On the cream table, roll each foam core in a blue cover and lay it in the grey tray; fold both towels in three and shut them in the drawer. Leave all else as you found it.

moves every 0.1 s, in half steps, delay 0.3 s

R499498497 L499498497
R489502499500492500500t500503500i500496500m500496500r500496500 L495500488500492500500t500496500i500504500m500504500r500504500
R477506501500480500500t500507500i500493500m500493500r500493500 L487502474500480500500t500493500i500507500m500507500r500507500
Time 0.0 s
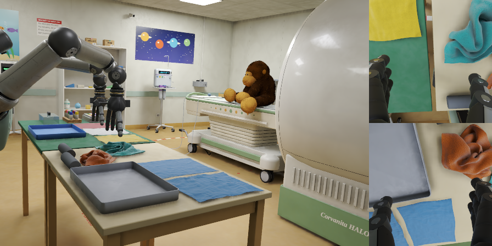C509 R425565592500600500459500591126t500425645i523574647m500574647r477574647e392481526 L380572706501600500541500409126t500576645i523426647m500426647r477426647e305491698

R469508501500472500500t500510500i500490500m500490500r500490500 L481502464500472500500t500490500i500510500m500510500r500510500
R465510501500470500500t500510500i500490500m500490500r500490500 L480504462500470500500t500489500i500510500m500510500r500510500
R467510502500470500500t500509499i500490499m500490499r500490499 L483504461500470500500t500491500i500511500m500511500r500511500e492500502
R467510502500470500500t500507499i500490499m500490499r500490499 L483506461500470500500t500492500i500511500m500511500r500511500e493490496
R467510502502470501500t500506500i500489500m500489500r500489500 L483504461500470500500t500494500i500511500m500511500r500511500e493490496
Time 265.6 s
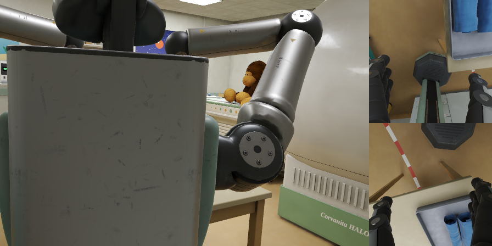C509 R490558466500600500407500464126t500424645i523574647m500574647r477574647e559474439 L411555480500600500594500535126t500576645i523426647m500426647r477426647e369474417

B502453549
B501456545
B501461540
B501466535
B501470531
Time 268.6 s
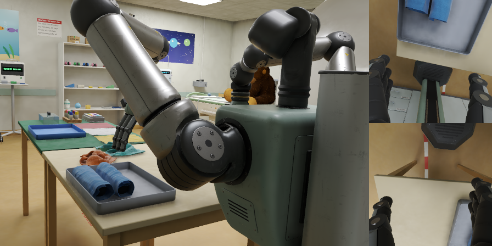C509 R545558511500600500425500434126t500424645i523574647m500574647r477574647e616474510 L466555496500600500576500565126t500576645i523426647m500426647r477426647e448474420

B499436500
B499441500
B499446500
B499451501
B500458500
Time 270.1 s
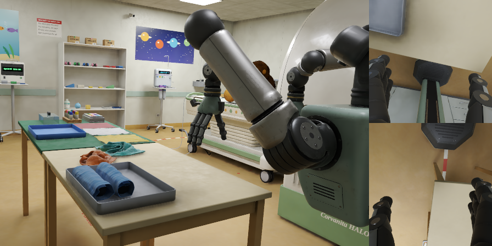C509 R598557543501600500425500433126t500424645i523574647m500574647r477574647e673474545 L520555527500600500575500566126t500576645i523426647m500426647r477426647e506474453

B501467532
B501463537
B501459541
B502455546
B503450550
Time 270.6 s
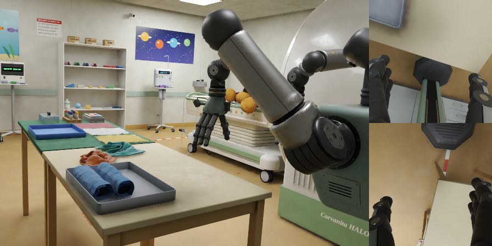C509 R601558549500600500432500426126t500424645i523574647m500574647r477574647e675474557 L524555526500600500568500574126t500576645i523426647m500426647r477426647e516474451

B503446554
B503444556
B503440561
B504436564
B504433567
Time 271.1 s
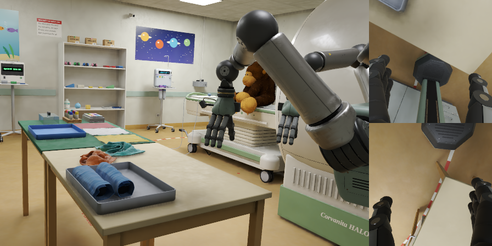C509 R603558560500600500447500415126t500424645i523574647m500574647r477574647e674474581 L532555523500600500553500585126t500576645i523426647m500426647r477426647e537474448

B504432568
B504429571
B505427573
B505428573
B505426574
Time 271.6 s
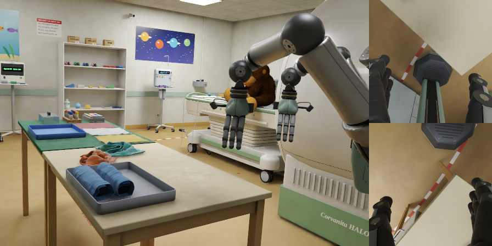C509 R602558575500600500470500405126t500424645i523574647m500574647r477574647e666474612 L543555522500600500530500595126t500576645i523426647m500426647r477426647e565474450

B505427573
B505426574
B505426575
B505428572
B505428572
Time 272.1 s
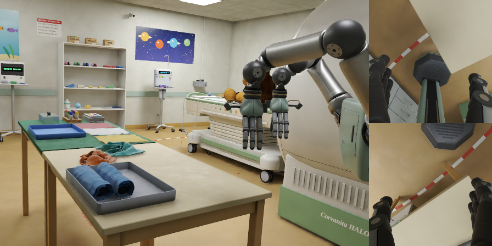C509 R597558592500600500498500400126t500424645i523574647m500574647r477574647e648474645 L554555524500600500503500600126t500576645i523426647m500426647r477426647e596474461

B505431570
B505431570
B504435565
B503438561
B503440560
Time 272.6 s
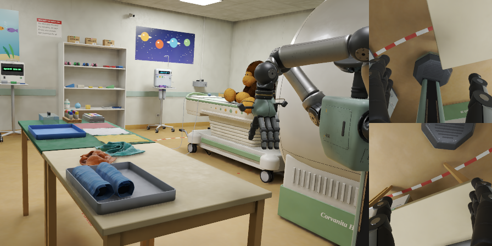C509 R587558605500600500525500403126t500424645i523574647m500574647r477574647e622474671 L565555528500600500475500597126t500576645i523426647m500426647r477426647e623474480

B503444557
B503446554
B502450550
B502456545
B502459541
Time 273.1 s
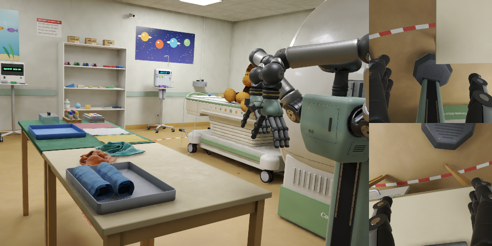C509 R577558615500600500547500412126t500424645i523574647m500574647r477574647e595474686 L573555535500600500454500589126t500576645i523426647m500426647r477426647e640474501

B501464535
B500469531
B500474527
B501479521
B501484516
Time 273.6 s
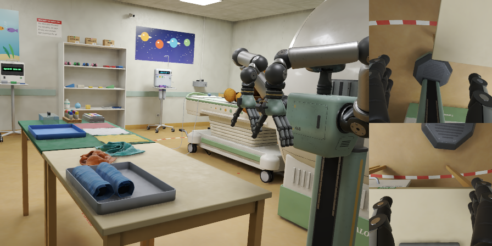C509 R568558620500600500560500420126t500424645i523574647m500574647r477574647e574474694 L577555540500600500440500580126t500576645i523426647m500426647r477426647e649474518

B500489511
B500495505
B500497501
B500493500
B500486500
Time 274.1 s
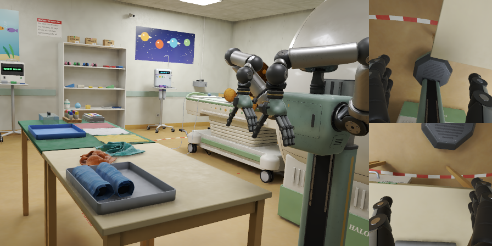C509 R564558621500600500565500424126t500424645i523574647m500574647r477574647e564474696 L578555543500600500435500576126t500576645i523426647m500426647r477426647e653474526

B501478500
B501471500
B501464500
B501458500
B502453500
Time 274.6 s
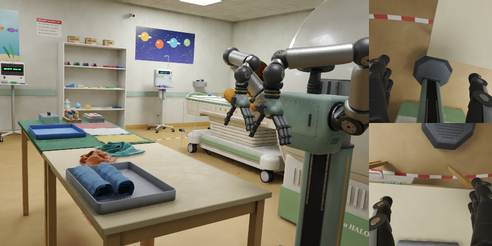C509 R561557626500600501565501424126t500424645i523574647m500574647r477574647e561474700 L575555548500600500435500576126t500576645i523426647m500426647r477426647e650474531

B502448500
B502443499
B502439499
B502435500
B502432500
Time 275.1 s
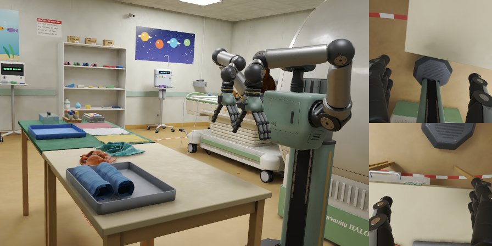C509 R547557648500600500565500424126t500424645i523574647m500574647r477574647e548474720 L561555569500600500435500576126t500576645i523426647m500426647r477426647e637474551

B502431499
B502429499
B502430500
B502428500
B502429500
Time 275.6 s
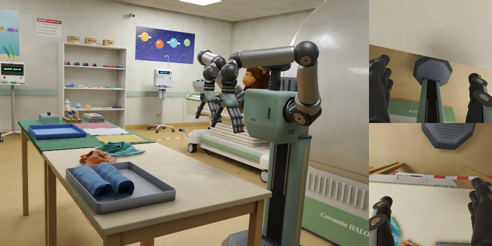C509 R527558679500600500565500424126t500424645i523574647m500574647r477574647e528474751 L541555601500600500435500576126t500576645i523426647m500426647r477426647e617474582

B502430499
B502433499
B502436500
B502440500
B502444500
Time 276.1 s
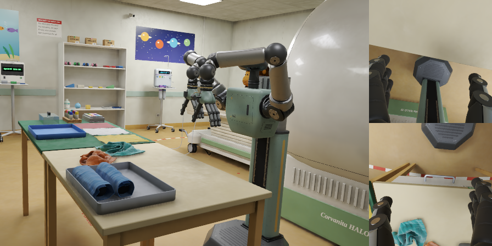C509 R507558713500600500565500424126t500424645i523574647m500574647r477574647e508474784 L520555634500600500436500576126t500576645i523426647m500426647r477426647e597474614

B502448500
B502454500
B501460499
B501466499
B501473500
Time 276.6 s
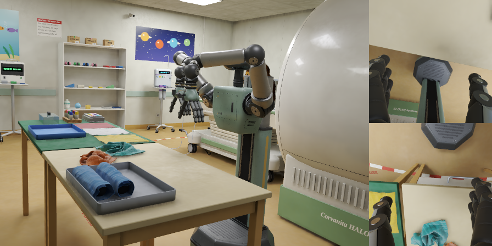C509 R490558739500600500565500424126t500424645i523574647m500574647r477574647e491474811 L503555660500600500435500576126t500576645i523426647m500426647r477426647e579474641

B501480500
B500488500
B500494500
hold
hold
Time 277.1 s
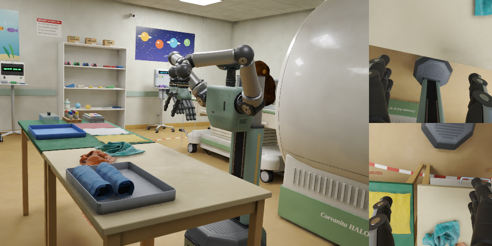C509 R481558752500600500565500424126t500424645i523574647m500574647r477574647e482474826 L495555673500600500436500577126t500576645i523426647m500426647r477426647e570474656

hold
hold
hold
B502501500
B509505498
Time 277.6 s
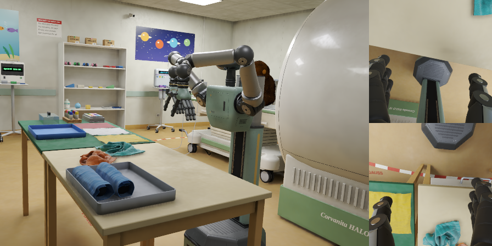C509 R481558752500600500565500424126t500424645i523574647m500574647r477574647e481474827 L495555673500600500436500576126t500576645i523426647m500426647r477426647e569474657

B521511495
B533517492
B542522491
B549525489
B552526488
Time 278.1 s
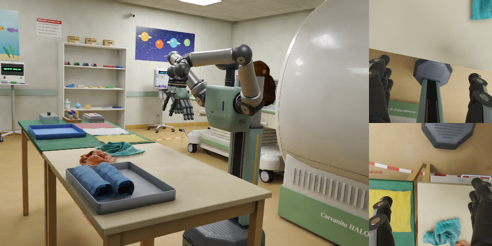C509 R478557749500600500564500423126t500424645i523574647m500574647r477574647e479474824 L491554670499600499436500577126t500576645i523426647m500426647r477426647e566474653

B551526488
B549525489
B543522491
B533517493
B522511495
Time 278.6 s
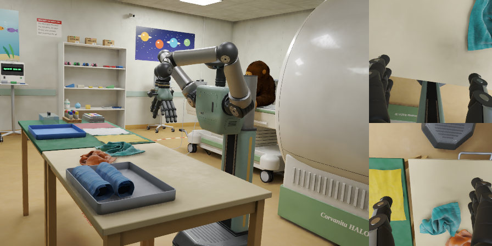C509 R460558727500600500561500420126t500424645i523574647m500574647r477574647e465474804 L469555647500600500440500580126t500576645i523426647m500426647r477426647e545474630

B510505497
hold
hold
hold
hold
